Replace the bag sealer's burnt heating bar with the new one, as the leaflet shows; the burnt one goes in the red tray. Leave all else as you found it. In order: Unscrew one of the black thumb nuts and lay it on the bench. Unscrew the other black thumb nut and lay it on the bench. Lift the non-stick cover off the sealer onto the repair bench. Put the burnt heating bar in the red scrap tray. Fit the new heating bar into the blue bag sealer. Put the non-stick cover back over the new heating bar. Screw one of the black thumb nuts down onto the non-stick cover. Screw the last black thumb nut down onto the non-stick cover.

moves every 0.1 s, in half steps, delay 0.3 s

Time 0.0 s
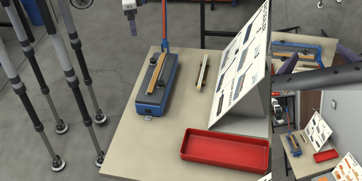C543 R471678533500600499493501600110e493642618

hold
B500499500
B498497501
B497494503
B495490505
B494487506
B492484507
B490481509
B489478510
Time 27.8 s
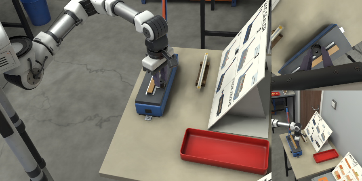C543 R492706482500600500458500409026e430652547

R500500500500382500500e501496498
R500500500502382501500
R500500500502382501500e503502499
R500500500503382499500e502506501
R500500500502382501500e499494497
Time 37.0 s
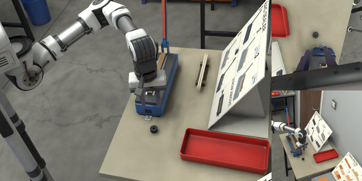C543 R483699458500600499404500527038e444656535

R503500605502584501500e436494554
R505500606502584501500e440506549
R504500608499584502500e435498545
R504502608499582502500e439502540
R505500606502582501500e444496531
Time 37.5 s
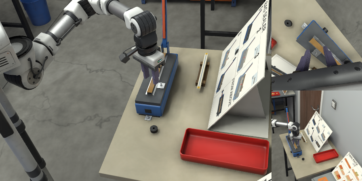C543 R485699484500600500445500583038e426656551

R505502595502578501500e451496525
R503506582500570500500e461506520
R502518554500558500500
R503532529500544500500
R501534509502526501500
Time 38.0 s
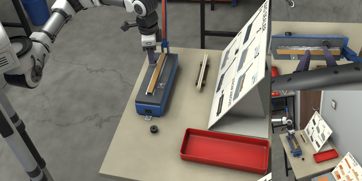C543 R486700512500600499520501598038e412656560

R499528502502508501479
R500514500
hold
hold
hold
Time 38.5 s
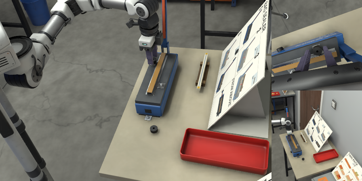C543 R486707515499600500535500594038e410661562

hold
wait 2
R499500497498454499500
R500498500501408498500
R500498500501390498500
R500498500500388500500
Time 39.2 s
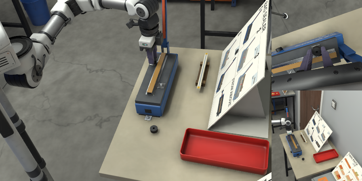C543 R486707515500600500531500595026e410660562

R498498499500388500500
R498498499500388500500
R498498499500388500500
R498498499500388500500
R498498499500388500500
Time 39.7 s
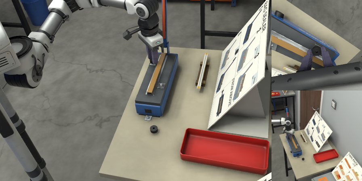C543 R486706515500600500435500576026e409654561

R498498499502388501500
R498498499502390501500e497488497
R498498499501390498500e497500501
R498498499501388498500
R498498499502388501500e499502502
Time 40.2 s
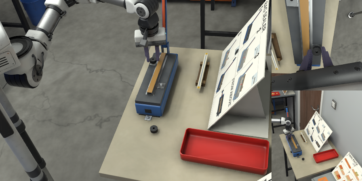C543 R486706515500600500402500480026e407648559

R498498499502388501500
R498498499502388501500e499504502
R498498499503388499500e499508504
R498498499503390499500
R498498499502390501500e502504501
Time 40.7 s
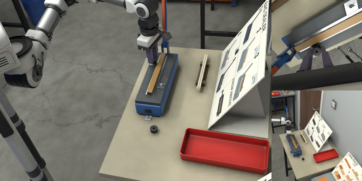C543 R486706515500600500479500402026e407647559

R498498499500396500510
R498498499500434500500
hold
hold
hold
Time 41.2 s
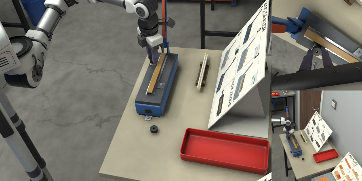C543 R486706515501600500562499421026e407647559

hold
hold
R500500500500548500500
R500500500500598500500
R500502500499616502500
R500500500499616502500
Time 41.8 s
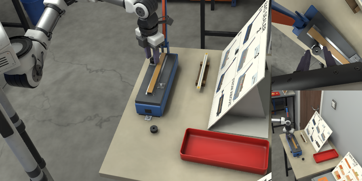C543 R486706515501600500561500421036e407648559

R500500500500616500500
R500500500500618500500
R500500500500618500500
R502500501500616500500
R500500500499616502500
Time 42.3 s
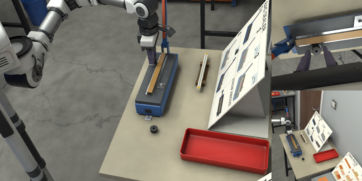C543 R486706515500600500459500409036e409656561

R500502500499618502500
R500502500500618500500e504514501
R501500498500616500500e500498500
R500500500500616500500
R500500500499618502500
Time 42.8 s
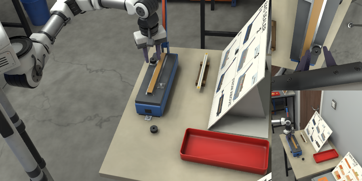C543 R486706515500600500400500507036e410662562

R500500500499618502500e501492498
R500500500500608500484e497478497
R500500500500568500500
R500500500500516500500
R500500500500454500500
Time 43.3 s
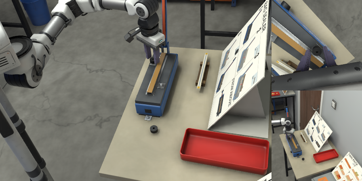C543 R486706515500600500451500587036e410660562

R500500500500408500500
R500500500500388500500
R500500500500382500500
R500500500500382500493
R500500500501382498500
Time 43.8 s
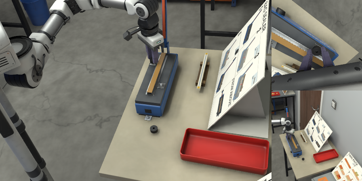C543 R486706515500600500423500563026e409657561

R500500500501382498500
R500500500500384500500
R500500500500384500500
R500500500502382501500e499492497
R500500500502382501500e500500500
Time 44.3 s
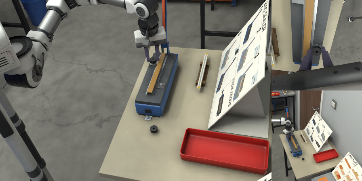C543 R486706515500600500405500469026e408649560

R500500500501384498500e498494499
R500500500501384498500e500500500
R500500500502382501500
R500500500502382501500e500500500
R500500500503392499510e501508503
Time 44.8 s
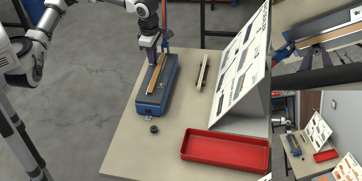C543 R486706515500600500485500401026e407647559

R500500500501432498500
R500500500500476500500
hold
hold
R500500500500500500500
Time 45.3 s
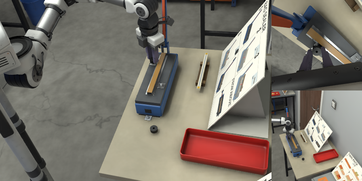C543 R486706515501600500565499424035e407647559

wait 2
R500500500500548500500
R500500500500598500500
R500500500500616500500
R500500500500618500500
R500500500500618500500
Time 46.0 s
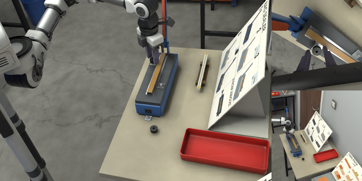C543 R486706515500600500524500403036e408650560

R500500500500616500500
R500500500499616502500
R500502500499618502500
R500500500500618500500
R500500500500616500500
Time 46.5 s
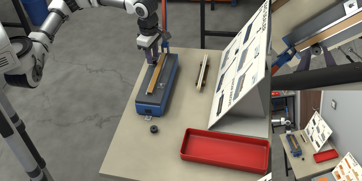C543 R486706515500600500424500435036e409658561

R500500500500616500500e504508499
R501500498499618502500e500496500
R500500500499618502500
R500500500500616500500
R500502500500616500500e498492499
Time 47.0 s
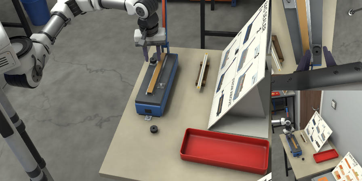C543 R486706515500600500408500539036e410661562

R500502500500610500484e497478497
R500500500500568500500
R500500500500516500500
R499500502500454500500
R500500500500406500500
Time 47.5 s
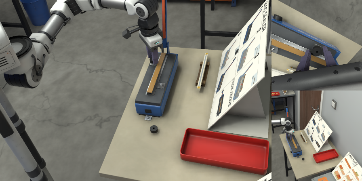C543 R486706515500600500468500595035e410660562

R500500500500386500500
R500500500500384500500
R500500500500384500492
R500500500500382500500
R500500500500382500500
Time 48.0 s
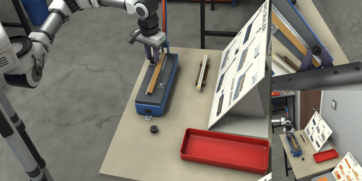C543 R486706515500600500410500544026e409655561

R501500498500382500500
R501500498502384501500
R500500500502384501500e499492497
R500500500501382498500e500502500
R500500500501382498500e498496499
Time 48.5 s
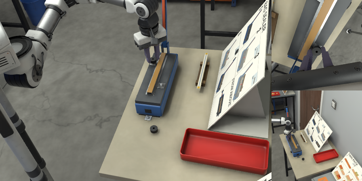C543 R486706515500600500420500440026e407647559

R500500500503384499500e499502502
R500500500503384499500
R500500500503382499500e500500500
R500500500502390501510e502506501
R500500500500432500500
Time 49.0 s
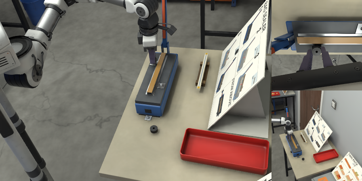C543 R486706515500600500528500404026e407647559

R500500500500476500500
hold
hold
hold
hold
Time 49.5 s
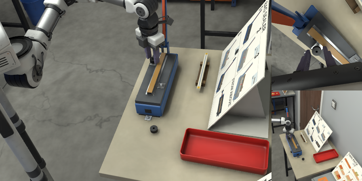C543 R486706515500600500565500424036e407647559

R500500500500548500500
R500500500500598500500
R501500498500616500500
R500500500500618500500
R500500500500618500500
R500500500500616500500
R500500500499616502500
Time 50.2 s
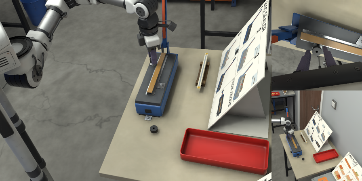C543 R486706515500600500502500400036e408653561

R500502500499618502500
R500500500500618500500
R500500500500616500500
R500500500500616500500e504508499
R500500500499618502500e500496500
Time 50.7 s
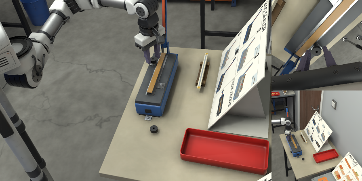C543 R486706515500600500411500454036e410660562

R500500500499618502500
R500500500500616500500
R500502500500616500500e498494499
R500502500500610500484e497478497
R500500500500568500500
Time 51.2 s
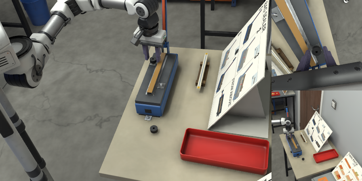C543 R486706515500600500426500567036e411663562

R500500500500516500500
R500500500500454500500
R500500500500406500500
R500500500500386500500
R500500500500384500500
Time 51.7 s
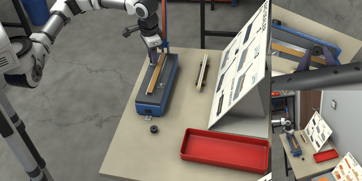C543 R486706515500600500463500593027e410659562

R500500500500384500492
R500500500500382500500
R500500500500382500500
R500500500501384498500
R500500500503384499500
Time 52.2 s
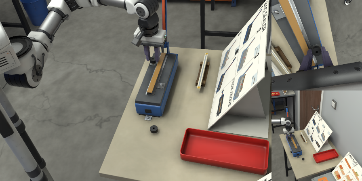C543 R486706515500600500400500502026e408652560

R500500500502382501500e499492497
R500500500501382498500e500502500
R500500500501384498500e498496499
R500500500503384499500e499502502
R500500500502382501500
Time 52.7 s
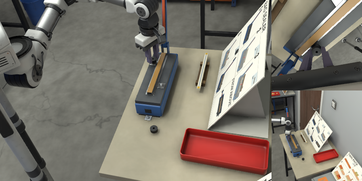C543 R486706515500600500444500417026e407648559

R500500500500382500500e501498498
R500500500503390499510e502504501
R500500500502432501509
R500500500500476500500
hold
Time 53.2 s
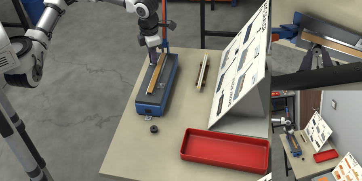C543 R486706515500600500556500417026e407647559

hold
hold
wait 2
R500500500500548500500
R500500500500598500500
R500500500500616500500
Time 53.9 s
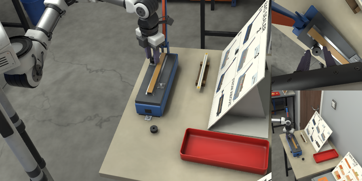C543 R486706515500600500565500424035e407647559

R500500500500618500500
R501500498499618502500
R500500500499616502500
R500500500500616500500
R500502500500618500500
